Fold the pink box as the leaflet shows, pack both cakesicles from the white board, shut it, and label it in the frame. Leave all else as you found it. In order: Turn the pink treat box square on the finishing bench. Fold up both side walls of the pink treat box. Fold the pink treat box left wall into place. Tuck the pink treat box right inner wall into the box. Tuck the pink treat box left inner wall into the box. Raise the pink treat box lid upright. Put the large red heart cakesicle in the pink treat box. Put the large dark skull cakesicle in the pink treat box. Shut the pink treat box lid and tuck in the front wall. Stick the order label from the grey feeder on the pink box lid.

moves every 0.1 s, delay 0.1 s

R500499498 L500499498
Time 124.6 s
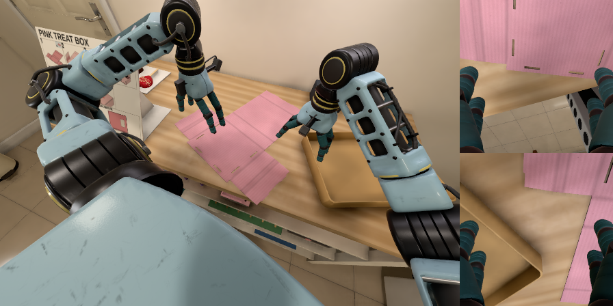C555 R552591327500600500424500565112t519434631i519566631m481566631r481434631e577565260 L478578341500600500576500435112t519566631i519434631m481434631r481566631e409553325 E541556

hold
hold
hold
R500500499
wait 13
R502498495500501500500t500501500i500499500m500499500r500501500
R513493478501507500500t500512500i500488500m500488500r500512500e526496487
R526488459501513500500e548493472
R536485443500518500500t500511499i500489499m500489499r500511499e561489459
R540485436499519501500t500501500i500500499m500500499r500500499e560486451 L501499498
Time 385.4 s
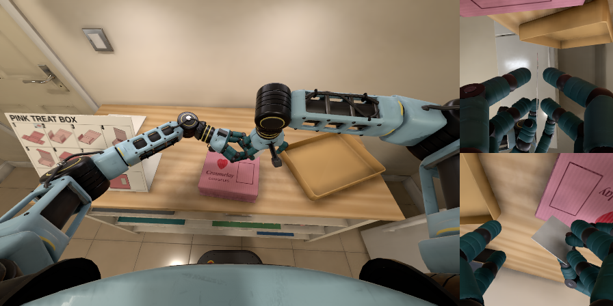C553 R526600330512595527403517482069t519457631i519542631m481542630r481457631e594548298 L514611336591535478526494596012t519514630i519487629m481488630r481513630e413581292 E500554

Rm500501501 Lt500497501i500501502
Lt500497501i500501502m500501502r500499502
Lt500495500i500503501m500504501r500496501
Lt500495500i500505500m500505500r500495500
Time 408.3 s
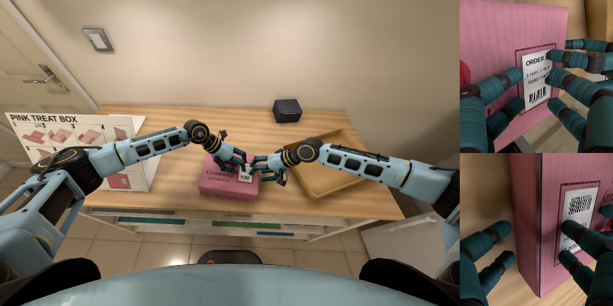C553 R527639331442581509420441511049t519467631i519532631m481532631r481468631e612569278 L508630332563577490576436489025t519520631i519479631m481479631r481520631e411577294 E500554

R501497499 L500499499t500498499i500503499m500504499r500497499
R501495498 L499496499t500494499i500509498m500509498r500492498
R502491498 L499493499501500501500t500499500i500503500m500503500r500498500
R503488497 L499492499501500502500t500502501i500498501m500498501r500502501
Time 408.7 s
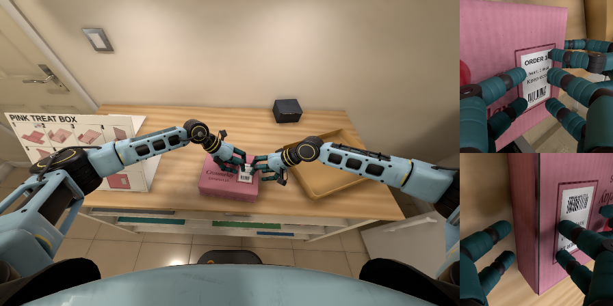C553 R528638331443582508419442511043t519467631i519527630m481527631r481468631e612568277 L508629332563577490576436488016t519517630i519484630m481485630r481516630e410576293 E500554

R508484495i500502500m500501500 L500493499501500506500t500499500i500500501m500501500r500500501
R515482491i500505500m500506500 L502494500502499510500t500495499i500506498m500507498r500494498
R521480489i500506500m500507500 L505495500502499515500t500498499i500503499m500503499r500498499
R524479488500500499500i500504500 L508496499503500518500t500501501i500499501m500497501r500501501
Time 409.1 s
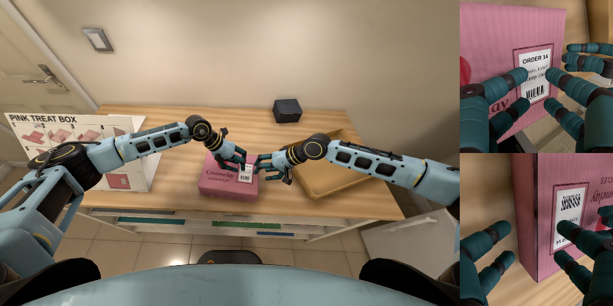C553 R532632329443582509419442511046t519467631i519530630m481530631r481468631e616564273 L508627332555583492582444488013t519515630i519486630m481487630r481514630e413573296 E500554

R524480488i500503500 L508498499503500520500
R523482488499499498500i500501500 L508499499503500521500i500497501
R520484488499499497500i500501500 L508500500503499521500t500499500i500499500m500500501r500500501
R519486488499500495500i500501500 L508501499504499520500m500501500r500499500
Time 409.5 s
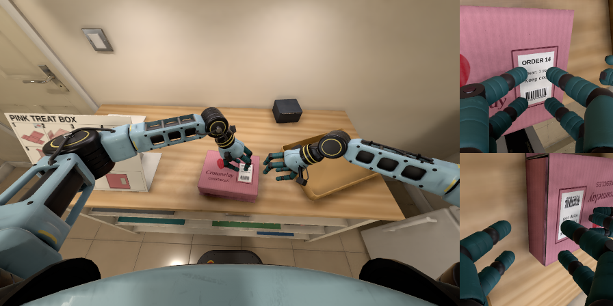C553 R540626325445583508418444511048t519467631i519532630m481532631r481468631e620560266 L510627332534594494593465487018t519517631i519483631m481483631r481517631e423567302 E500554

R518487489499500495500i500501500 L508503499504499519500i500501500m500501500
R517487489499500495500i500500501 L508503498504500518500
R514489491499500496500 L508504498503500518500
L509505498503500517500
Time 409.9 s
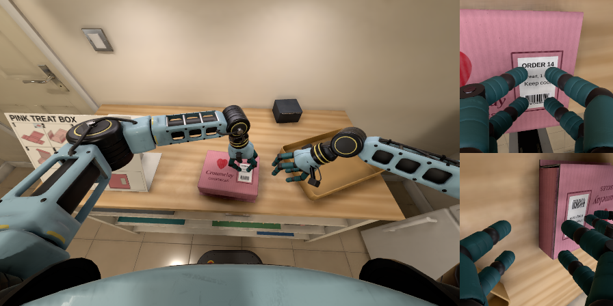C553 R546622322449586508415449512049t519467631i519532631m481532631r481468631e623556261 L513628332513599498598487486016t519516631i519484631m481484631r481516631e435563305 E500554

L508504499502500514500
L504503499502500509500
hold
hold
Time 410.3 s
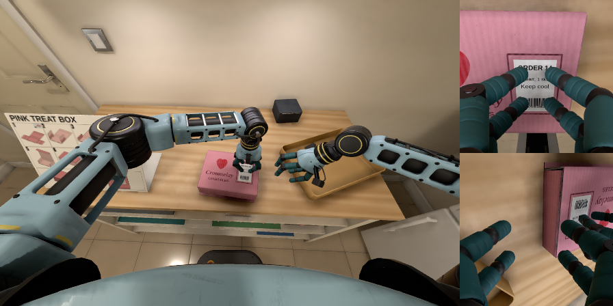C553 R547621321450586507414450512049t519467631i519532631m481532631r481468631e623556260 L514630332500600500599500486016t519516631i519484631m481484631r481516631e443562306 E500554

hold
hold
hold
hold
hold
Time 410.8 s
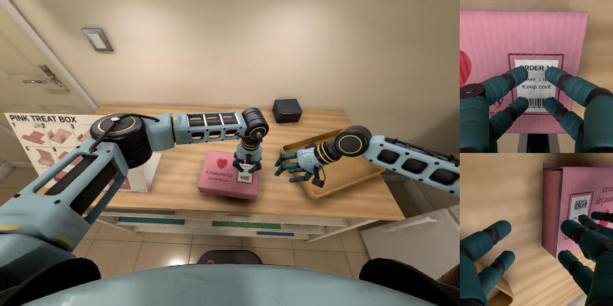C553 R547621321450586507414450512049t519467631i519532631m481532631r481468631e623556261 L515630332500600500599500486016t519516631i519484631m481484631r481516631e444562306 E500554

L498499498
hold
hold
hold
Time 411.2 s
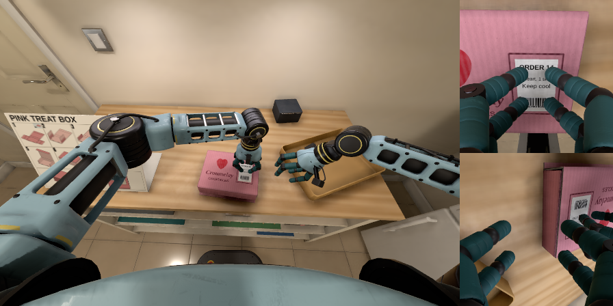C553 R547621321450586507414450512049t519467631i519532631m481532631r481468631e623556260 L514630332500600500599500486016t519516631i519484631m481484631r481516631e443562306 E500554

L499506499
L499511499
L499513499
L499511499
L499509499
